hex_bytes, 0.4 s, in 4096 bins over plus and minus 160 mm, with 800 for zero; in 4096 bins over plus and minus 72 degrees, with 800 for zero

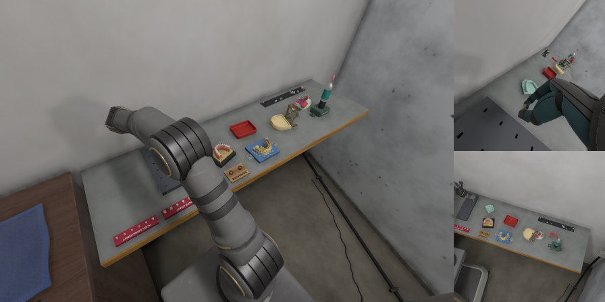R -229 539 540, -8 99 14, 82 -2 58, 4, tips 13 28 104, 13 50 105, 6 37 53. Base. Head -39 48. Camera 608, 0 74 67, 100 0 0

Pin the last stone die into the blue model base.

515C8F6FC80F8087A3FE6800800800800800800800800800800800800800800
